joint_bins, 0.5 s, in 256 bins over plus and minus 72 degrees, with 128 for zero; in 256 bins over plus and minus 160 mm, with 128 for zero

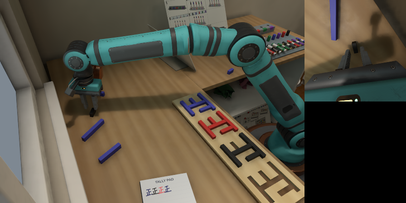R joints -45 35 62 0 83 100, 720 664 47, 0 0 -100, 82 57 0, 30. Base. Camera 92 987 644, 51 -56 -66, -74 -67 -1

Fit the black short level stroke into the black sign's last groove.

128 128 132 128 124 129 69 128 128 128
